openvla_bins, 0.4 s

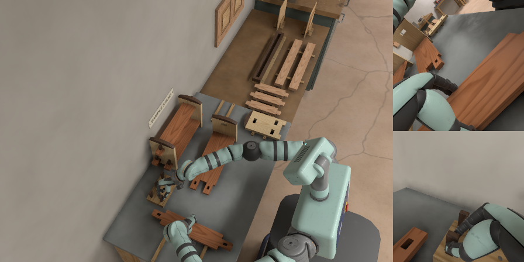R -162 303 1642, -22 91 35, -90 -33 27, 1, tips 13 28 104, 14 46 106, 5 36 60. L -26 435 1576, 2 61 79, -43 72 -54, 66, tips 13 -2 105, 18 -81 107, 4 -80 105. Base. Camera 2363, -3 -60 -80

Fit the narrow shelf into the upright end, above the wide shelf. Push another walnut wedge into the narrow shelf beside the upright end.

130 116 116 128 128 128 1 128 128 128 128 128 128 128 128 126 128 128 128 128 128 128 162 128 128 128 128 128 128 128 128 128 128 128 128
